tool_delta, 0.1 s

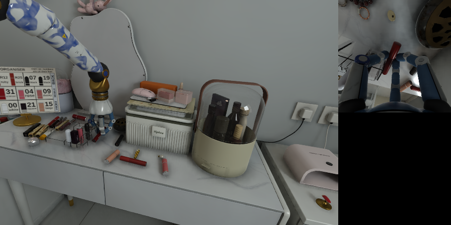R -248 388 651, 0 100 -1, 97 -1 -25, 12, tips 0 -23 147, 11 6 143, -4 6 145. Base. Camera 419, 3 39 92, 100 -9 0

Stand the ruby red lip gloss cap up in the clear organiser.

R500500462500500500488t500506497i499500500m504494497 B500500500
